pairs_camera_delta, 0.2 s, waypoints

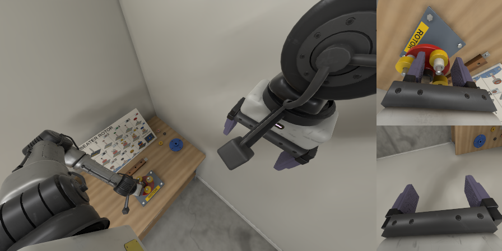R 126 29 243, 0 55 83, -74 -56 37, 94. L -302 383 759, 0 55 83, -98 -16 11, 54. Base. Camera 961, 0 -55 -83

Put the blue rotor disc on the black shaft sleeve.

L: position x=+0 y=-1 z=-1 rotation rx=-0.1 ry=+0.0 rz=+0.0 | base forward=+0 left=+0 turn_left=+0.0
